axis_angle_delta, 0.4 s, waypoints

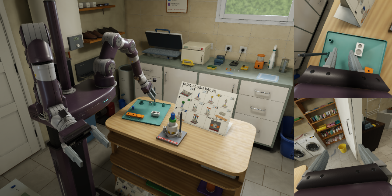R 447 -332 1277, 94 -16 -31, -20 -98 -10, 94. L 143 633 983, 38 36 -85, 23 -93 -29, 36. Base. Camera 874 -706 1746, -45 77 -45, 86 50 -1

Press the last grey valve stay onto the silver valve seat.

right position: 0.0 0.0 0.0; rotation: 0.74 0.62 -0.24 0.1
left position: -4.5 4.4 -1.2; rotation: 0.02 -0.43 0.90 40.0
base: 0.0 0.0 0.0
